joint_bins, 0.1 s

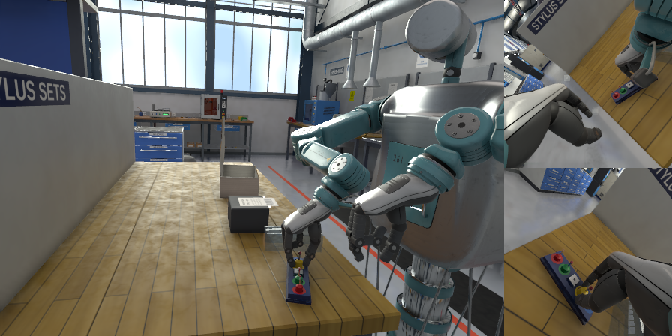R joints 75 -3 -94 87 33 -90 96, 458 94 32, 0 1 -100, 100 -5 0, 8, tips 15 29 125, 16 59 126, 7 45 62. L joints 83 77 -83 138 54 -67 58, 404 263 137, 0 0 -100, -98 19 0, 15, tips 15 -26 124, 15 -68 125, 6 -44 74. Torso joints 358. Base. Camera 699 646 365, -22 -95 -21, -98 21 5

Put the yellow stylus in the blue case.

128 128 128 128 128 128 128 36 128 125 128 128 132 128 128 128 130 128 128 128 128 128 128 128 38 128 128 128 128 128 128 128 128 128 128 128 128 128
